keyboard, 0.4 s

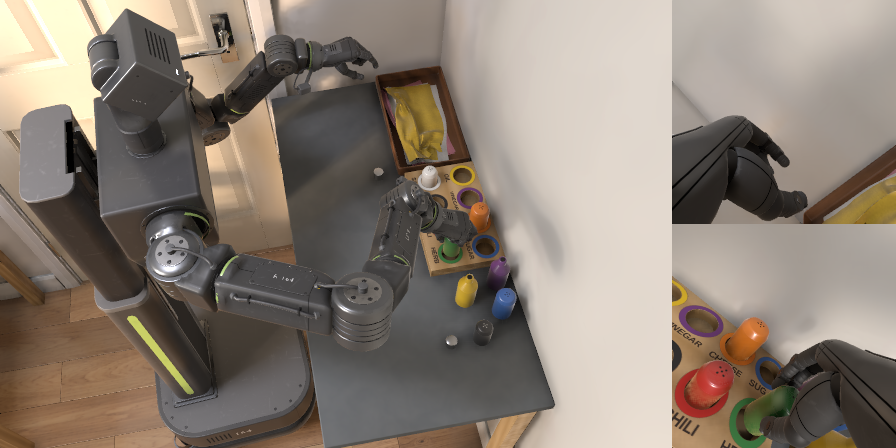R 168 1224 709, 7 100 0, 99 -7 9, 27, tips 13 17 104, 20 55 105, 5 59 105, -9 36 47, -18 35 43. L 0 1115 1085, 60 79 12, -77 62 -15, 17, tips 12 -19 105, 13 -61 106, 5 -36 62, -8 -34 55, -18 -33 50. Base. Camera 1311, -5 85 52, 100 6 0

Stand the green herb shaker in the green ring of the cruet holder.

R> a1 f5 x15
